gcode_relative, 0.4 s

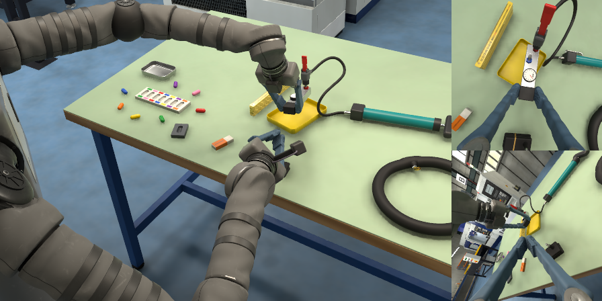R 627 -12 144, 62 74 -26, 40 -59 -71, 0. L 757 148 98, 35 17 -92, 64 -77 10, 31. Camera 164 -892 915, 28 73 -63, 91 -41 -8

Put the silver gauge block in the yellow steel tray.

T2 G91 G1 X5.7 Y28.0 Z-25.2 A5.3 B-1.3 C-10.6 S0.5
